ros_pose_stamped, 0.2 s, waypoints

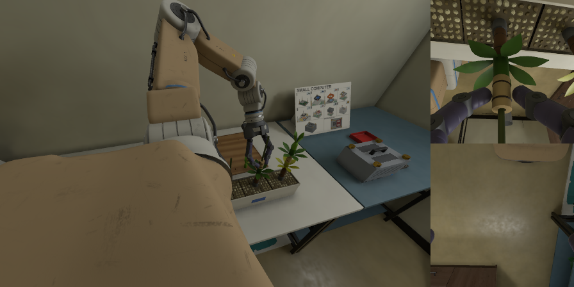R 366 -181 307, 0 0 -100, 0 100 0, 126, tips 0 -74 146, 0 74 147. L 279 409 210, 10 -49 -87, 98 21 0, 19, tips 0 18 146, 0 -18 146. Base. Head 77 40. Camera 39 85 614, 17 74 -65, 97 -23 0
right_pose: {position: {x: 0.3663, y: -0.1814, z: 0.3070}, orientation: {x: 0.000, y: -1.000, z: 0.000, w: 0.001}}
right_gripper: {position: 0.1261}
right_thumb: {thumb_x: 0.0000, thumb_y: -0.0744, thumb_z: 0.1461}
right_index: {index_x: 0.0000, index_y: 0.0737, index_z: 0.1467}
left_pose: {position: {x: 0.2794, y: 0.4094, z: 0.2100}, orientation: {x: 0.609, y: 0.750, z: -0.163, w: 0.200}}
left_gripper: {position: 0.0191}
left_thumb: {thumb_x: 0.0000, thumb_y: 0.0179, thumb_z: 0.1458}
left_index: {index_x: 0.0000, index_y: -0.0179, index_z: 0.1462}
base: {forward: 0.0000, left: 0.0000, turn_left: 0.000}
head: {pan: 1.342, tilt: 0.706}

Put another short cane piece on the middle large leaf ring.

right_pose: {position: {x: 0.3664, y: -0.1815, z: 0.3070}, orientation: {x: 0.000, y: -1.000, z: 0.001, w: 0.001}}
right_index: {index_x: 0.0000, index_y: 0.0736, index_z: 0.1468}
left_pose: {position: {x: 0.2785, y: 0.4140, z: 0.2143}, orientation: {x: 0.609, y: 0.750, z: -0.163, w: 0.200}}
left_gripper: {position: 0.0272}
left_thumb: {thumb_x: 0.0000, thumb_y: 0.0225, thumb_z: 0.1458}
left_index: {index_x: 0.0000, index_y: -0.0219, index_z: 0.1462}
head: {pan: 1.340, tilt: 0.706}
